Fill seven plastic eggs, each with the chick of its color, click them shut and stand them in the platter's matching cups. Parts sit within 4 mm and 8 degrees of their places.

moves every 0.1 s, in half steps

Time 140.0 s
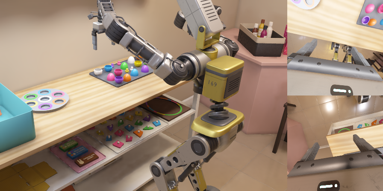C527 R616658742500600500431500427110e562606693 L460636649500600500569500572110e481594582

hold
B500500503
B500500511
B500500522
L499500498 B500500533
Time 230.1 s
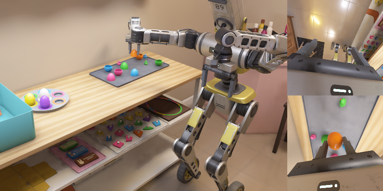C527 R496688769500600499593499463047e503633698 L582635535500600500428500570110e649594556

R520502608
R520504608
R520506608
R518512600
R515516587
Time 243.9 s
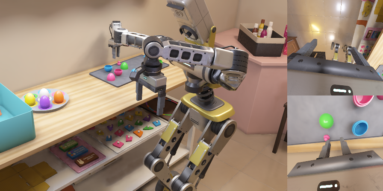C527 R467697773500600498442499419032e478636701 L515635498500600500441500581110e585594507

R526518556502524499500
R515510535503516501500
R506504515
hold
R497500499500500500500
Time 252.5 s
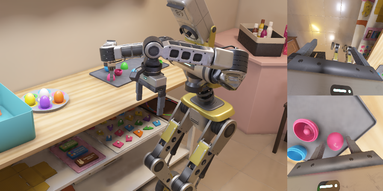C527 R462712719500600500519500402068e465644648 L515635498500600500441500581110e585594507

hold
hold
R500496500
R501484502500498500500
R504468507500494500500
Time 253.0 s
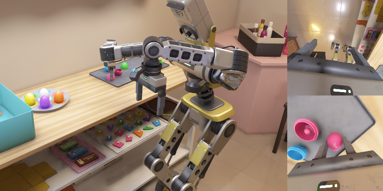C527 R462710719500600500519500402048e465643648 L515635498500600500441500581110e585594507

R512444523500484500500
R518426538500476500500
R523428551500470500500
R524442557500470500500
R520466546500474500500
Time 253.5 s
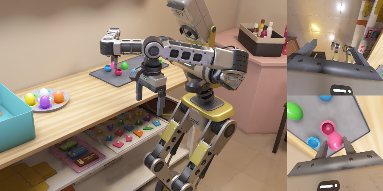C527 R467694730500600500540500408048e464637658 L515635498500600500441500581110e585594507

R513486529500482500500e501500531
R505496513500490500500e501508515
hold
hold
R502502499
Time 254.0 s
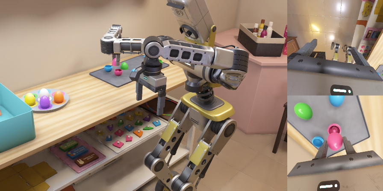C527 R468692734500600500548500412048e464637662 L515635498500600500441500581110e586593507

R503502501
R510514506
R519528510
R520542507
R515548506
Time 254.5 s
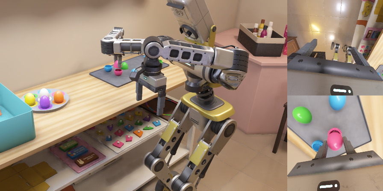C527 R472698735500600500548500412048e464639663 L515635498500600500441500581110e586593507

R506540503
R501526502500500500504
R500516500
R500512500500500500504
R499518498
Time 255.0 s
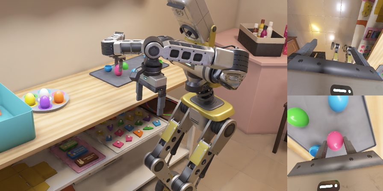C527 R472704736500600500548500412051e465641664 L515635498500600500441500581110e586593507

R499526498
R499530498
hold
R499508498497500499490
R496486497
